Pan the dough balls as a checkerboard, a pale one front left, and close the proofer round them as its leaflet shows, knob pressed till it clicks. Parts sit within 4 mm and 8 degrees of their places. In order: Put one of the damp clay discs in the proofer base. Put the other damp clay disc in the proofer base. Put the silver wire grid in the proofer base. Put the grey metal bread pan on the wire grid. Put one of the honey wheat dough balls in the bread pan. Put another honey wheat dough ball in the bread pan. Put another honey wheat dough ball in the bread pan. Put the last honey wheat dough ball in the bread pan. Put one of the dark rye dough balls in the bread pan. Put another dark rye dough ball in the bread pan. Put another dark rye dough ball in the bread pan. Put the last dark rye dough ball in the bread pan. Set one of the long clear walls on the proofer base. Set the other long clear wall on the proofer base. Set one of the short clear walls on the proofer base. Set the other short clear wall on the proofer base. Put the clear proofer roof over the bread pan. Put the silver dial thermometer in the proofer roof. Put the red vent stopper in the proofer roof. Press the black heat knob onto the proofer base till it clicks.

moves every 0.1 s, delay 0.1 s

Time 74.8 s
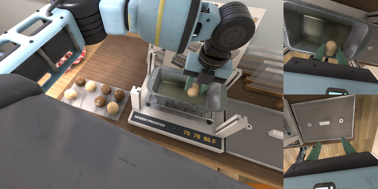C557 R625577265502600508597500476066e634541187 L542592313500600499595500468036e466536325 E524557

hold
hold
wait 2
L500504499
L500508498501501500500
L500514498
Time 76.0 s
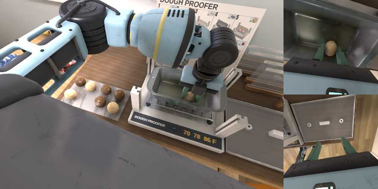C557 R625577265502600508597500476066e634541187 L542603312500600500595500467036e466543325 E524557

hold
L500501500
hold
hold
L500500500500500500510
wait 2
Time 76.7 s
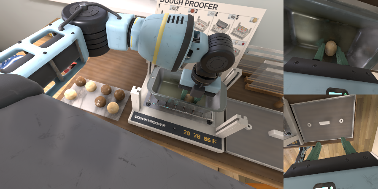C557 R625577265502600508597500476066e634542187 L542606312500600501595500467040e467545325 E524557

hold
L500495500
L500486500
L499473501e498483501
L496461501e494477502
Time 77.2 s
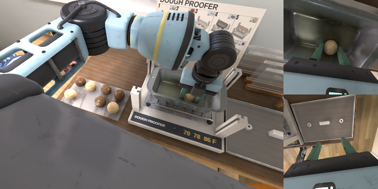C557 R625577265502600508597500476066e634541187 L542603312500600501595500467046e466543325 E524557

L487456502e487476504
L474460503e474479507
L462469505e463484509
L453480506e456490509
L449490506e450497508
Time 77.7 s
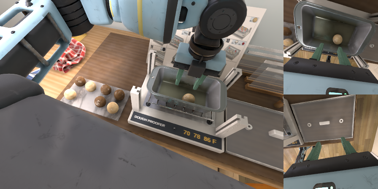C557 R625576265502600508597500476066e634541187 L532582314500600501595500467046e455531328 E524557

L448496506499500501500e449499505
L448499506e448502502
L448500506e447502498
L448501506
L447500506
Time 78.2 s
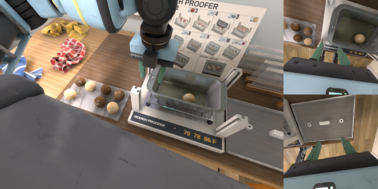C557 R625576265502600508597500476066e634541187 L503579317500600501594500467046e427531330 E524557

L447501506
L448500506
L448500506499500500500
L448500506
L448501506e451502469
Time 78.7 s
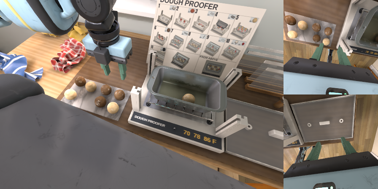C557 R625577265502600508597500476066e634542187 L477580320500600500594500467046e397535321 E524557

L448501507500499501500
L449501506
L448504506
L449510506
L451516506
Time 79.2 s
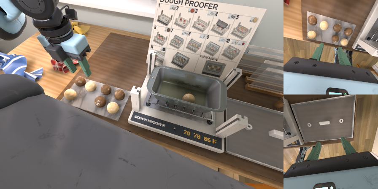C557 R625576265502600508597500476066e634541187 L445581324500600500595500468046e372538301 E524557

L456524505
L463533504
L472539504
L482540503
L490534501
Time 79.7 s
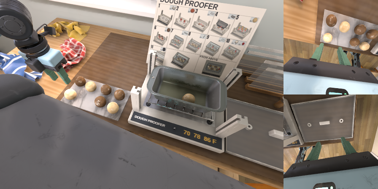C557 R625576265502600508597500476066e634541187 L423596327500600499595500468046e360541282 E524557

L496525500
L500514500
L500505500
L500501500
hold
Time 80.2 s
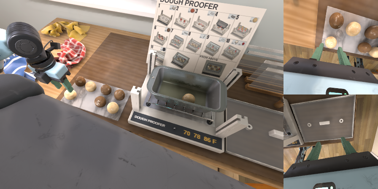C557 R625577265502600508597500476066e634541187 L420608327500600500595500468046e359542281 E524557

hold
hold
L498495503500500500510
L495491507
L488492516
L482497523
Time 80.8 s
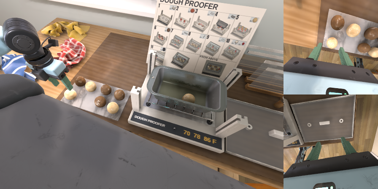C557 R625577265502600508597500476066e634541187 L418605329500600500595500468056e359542281 E524557

L481501525
L484504522
L489506514
L494507507
L498505503
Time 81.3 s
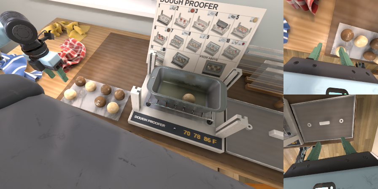C557 R625577265502600508597500476066e634541187 L410607340500600499595500468056e360542282 E524557

hold
hold
hold
hold
L502496497
L506491493
